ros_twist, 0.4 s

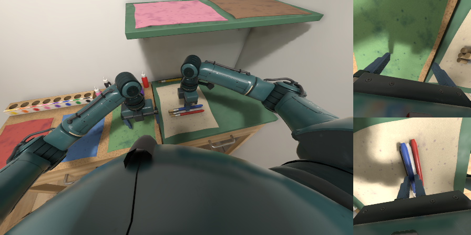R 458 -150 834, 1 0 -100, -100 1 -1, 14. L 412 61 830, 0 0 -100, 0 -100 0, 110. Base. Head -13 54. Camera 100 -16 1269, 57 -13 -81, -22 -97 0

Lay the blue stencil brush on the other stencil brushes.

right_twist: {linear: {x: -0.001, y: 0.001, z: -0.006}, angular: {x: 0.00, y: 0.00, z: 0.00}}
right_gripper: {position: 0.011}
left_twist: {linear: {x: 0.000, y: 0.000, z: 0.000}, angular: {x: 0.00, y: 0.00, z: 0.00}}
left_gripper: {position: 0.110}
cmd_vel: {linear: {x: 0.000, y: 0.000}, angular: {z: 0.000}}
head: {pan: 0.00, tilt: 0.00}
